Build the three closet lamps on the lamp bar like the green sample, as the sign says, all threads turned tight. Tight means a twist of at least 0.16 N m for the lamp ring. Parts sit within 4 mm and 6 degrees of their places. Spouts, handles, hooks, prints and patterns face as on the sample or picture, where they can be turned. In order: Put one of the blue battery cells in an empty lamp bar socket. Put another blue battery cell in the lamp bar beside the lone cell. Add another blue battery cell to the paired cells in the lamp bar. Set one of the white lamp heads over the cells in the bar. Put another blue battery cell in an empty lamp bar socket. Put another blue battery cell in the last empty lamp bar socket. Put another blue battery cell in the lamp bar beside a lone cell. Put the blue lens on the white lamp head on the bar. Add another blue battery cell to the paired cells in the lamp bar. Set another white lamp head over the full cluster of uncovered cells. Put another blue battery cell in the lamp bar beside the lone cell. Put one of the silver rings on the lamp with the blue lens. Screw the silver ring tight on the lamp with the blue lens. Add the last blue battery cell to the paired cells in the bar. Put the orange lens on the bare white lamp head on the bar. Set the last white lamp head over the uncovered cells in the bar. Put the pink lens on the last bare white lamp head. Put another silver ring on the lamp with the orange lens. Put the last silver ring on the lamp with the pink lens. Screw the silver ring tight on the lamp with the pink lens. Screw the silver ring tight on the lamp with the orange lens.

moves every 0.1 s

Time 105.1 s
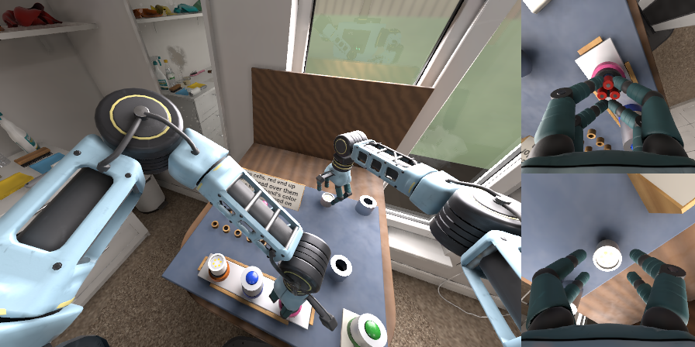C544 R564632361500600500454500589057t519464631i519537631m481537631r481463631e585565288 L517631279500600500421500439009t519513630i519488630m481494628r481506628e458534304

L499497499t500502500i500498500m500498500r500502500
L500495500t500504500i500496500m500496500r500504500
L501486505t500511500i500490500m500488501r500513501
L502476513500499500500t500519500i500481500m500478502r500522502
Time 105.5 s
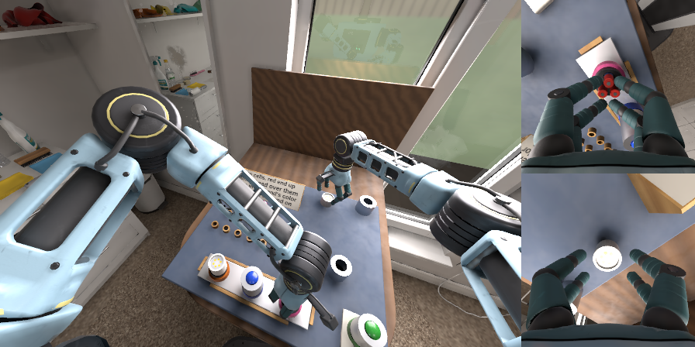C544 R564632361500600500454500589057t519464631i519537631m481537631r481463631e585565288 L517630279500600500421500439018t519518630i519483631m481489628r481511628e458533304

L506476530500494500500t500515500i500484500m500479502r500521502
L509482547500489500500t500509500i500489500m500485502r500515502
L511495559500486500500m500492501r500508501
L512507563500484500500m500496501
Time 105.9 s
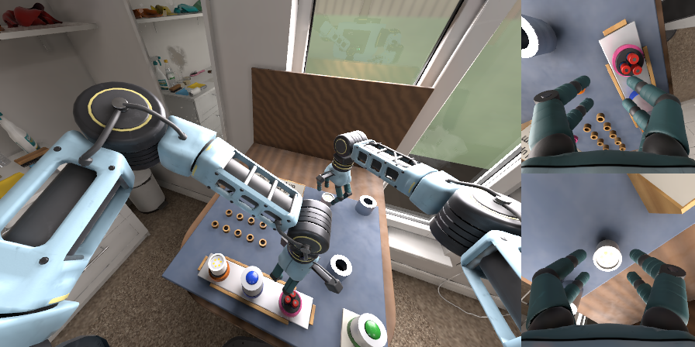C544 R564632361500600500454500589057t519464631i519537631m481537631r481463631e585565288 L520623292500600499427500431048t519533631i519468631m481470631r481531631e453533305

L510520557501486500500r500502500
L509529548501488500500e510525504
L506530532m500499500e511521502
L503525517
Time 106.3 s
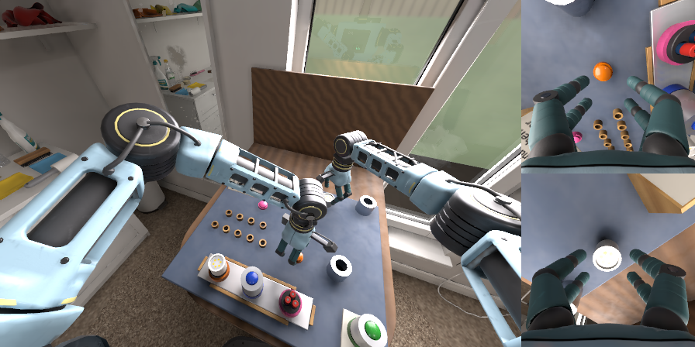C544 R564632361500600500454500589057t519464631i519537631m481537631r481463631e585565288 L523631309499600499438499422049t519533631i519467631m481468631r481532631e455541306

R499499498 L501516506
L500507501501499499500
L499502499
L499500499
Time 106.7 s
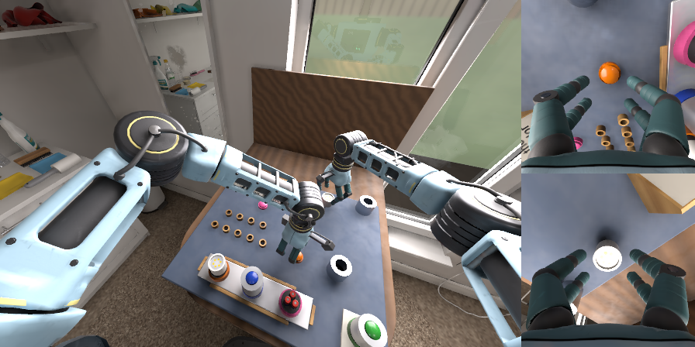C544 R564632361500600500454500589057t519464631i519537631m481537631r481463631e585565288 L523635311500600500439500421049t519533631i519467631m481467631r481533631e457543307

L499500499501500500500
hold
hold
L498503498t500498500i500504500m500504500r500496500
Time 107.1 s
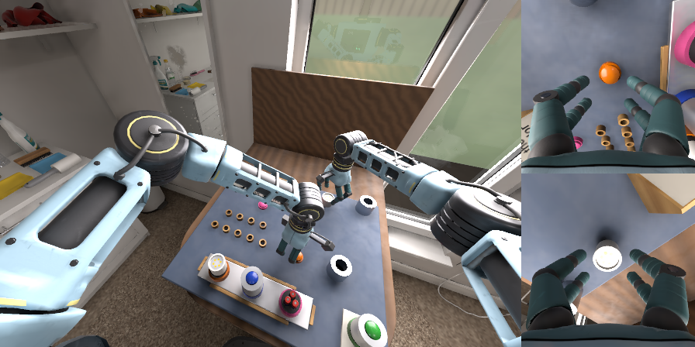C544 R564632361500600500454500589057t519464631i519537631m481537631r481463631e585565288 L523635311500600500439500421049t519533631i519467631m481467631r481533631e457542307

L498508497t500494500i500509499m500509499r500491499
L498514497t500498500i500503500m500503500r500497500
L499517498t500501500i500498500m500498500r500502500
L499515499
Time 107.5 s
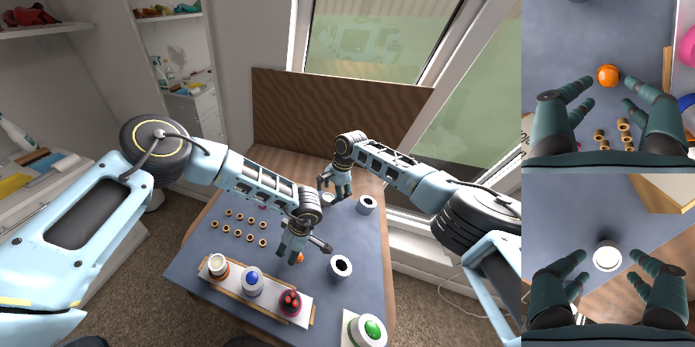C544 R564632361500600500454500589057t519464631i519537631m481537631r481463631e585565288 L523639310500600500439500421042t519530631i519472631m481472631r481528631e458545307

L499512499m500497500
hold
L499503499
hold
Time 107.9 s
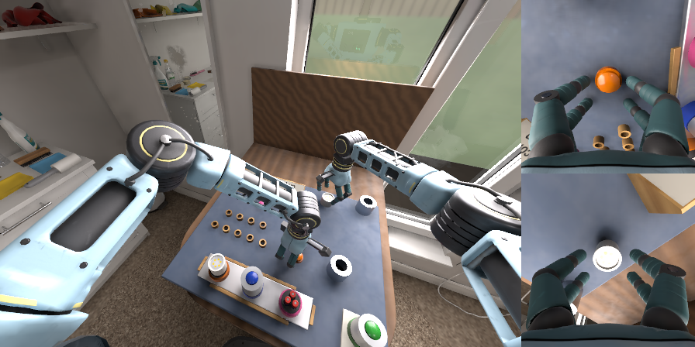C544 R564632361500600500454500589057t519464631i519537631m481537631r481463631e585565288 L523642311500600500439500421047t519532631i519468631m481469631r481531631e458546307

hold
R499504498t500505500i500495500m500495500r500505500 L499500499500498500500t500495500i500504500m500505500r500495500
R499509498 L499500498500497500500
R499514498i500495500m500495500r500505500 L499500498500496500500i500504500
R499517498t500505500i500495500m500495500r500505500 L499501498500495500500t500496500i500504500m500505500r500495500
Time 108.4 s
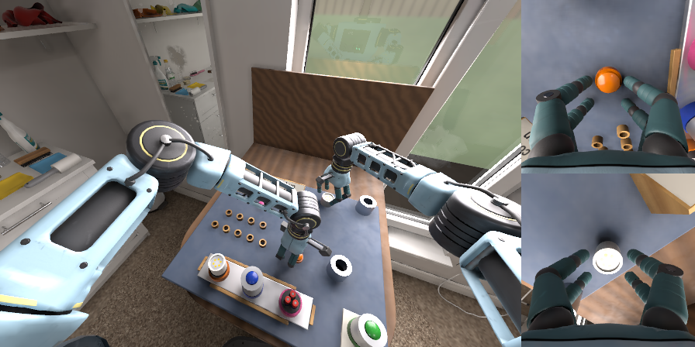C544 R564634361500600500454500589049t519468631i519533631m481533631r481467631e585566288 L523642310500600500441500419040t519528631i519472631m481471631r481528631e458546307

R499515498i500495500m500495500r500505500 L499501499500495500500t500496500i500504500m500505500
R499512499t500504500i500495500m500495500r500505500 L499498498500495500500t500499500i500502500m500503500r500498500
R499506499501502500500t500504500i500495500m500495500r500505500 L496486498t500494499i500508498m500510498r500492498
R499503499500503500500t500504500i500495500m500495500r500505500 L492471498t500490498i500515496m500516496r500486496
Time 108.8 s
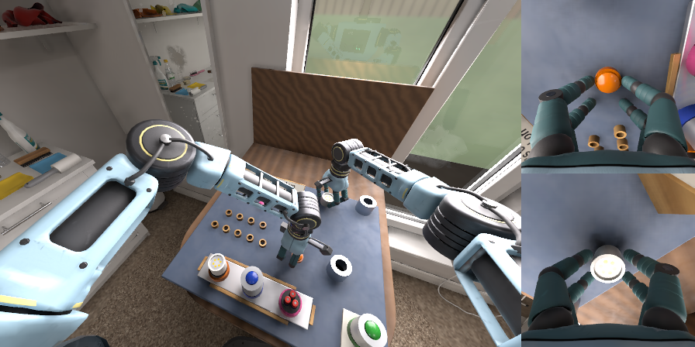C544 R563639361500600500454500589039t519473631i519528631m481528631r481473631e583568288 L523641310500600500445500416034t519525631i519475631m481475631r481524631e458546307

R499500498500504500500t500504500i500495500m500495500r500505500 L481456496t500489497i500517495m500517495r500484495
R499499498500505500500t500504500i500495500m500495500r500505500 L468450493t500502501i500497501m500497501r500504501
R499499498500505500500t500504500i500495500m500495500r500505500 L454454491500501500500i500491503m500491503r500510503e451464497
R499499499501505500500t500499500i500501500m500495500r500505500 L453465491499502500500e452471495
